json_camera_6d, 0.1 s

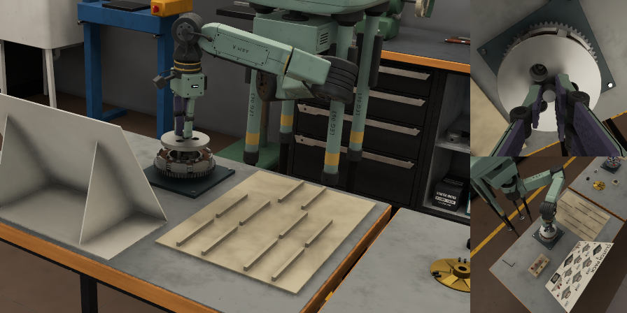R -122 -68 1542, -5 92 38, -49 -35 80, 14. Base. Camera 655, 5 -92 -38
{"arm": {"position": [-0.122, -0.068, 1.542], "rotation": [-0.870, 0.141, -0.472, -0.490, -0.354, 0.796], "gripper": 0.014}, "base": [0.000, 0.000, 0.000]}

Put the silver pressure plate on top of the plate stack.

{"arm": {"position": [-0.123, -0.060, 1.547], "rotation": [-0.870, 0.141, -0.473, -0.490, -0.355, 0.796], "gripper": 0.000}, "base": [0.000, 0.000, 0.000]}
